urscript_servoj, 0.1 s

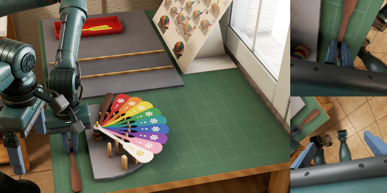R joints 107 45 -88 115 -73 98 -109, 385 -158 196, 0 0 -100, 0 -100 0, 110. L joints 103 20 -117 108 95 -66 16, 392 50 12, 0 1 -100, -92 -38 0, 9. Torso joints 246. Base. Camera 715 -800 808, -12 81 -58, 99 15 0
servoj([1.8752, 0.7821, -1.5306, 2.0037, -1.2655, 1.7069, -1.8940]) # right
rq_move(0) # right
servoj([1.7923, 0.3499, -2.0361, 1.8786, 1.6636, -1.1478, 0.2784]) # left
rq_move(235) # left
set_torso([0.246])
set_base([0.000, 0.000, 0.0000])

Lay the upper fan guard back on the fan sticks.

servoj([1.7991, 0.3530, -2.0315, 1.8808, 1.6698, -1.1555, 0.2765]) # left
rq_move(255) # left
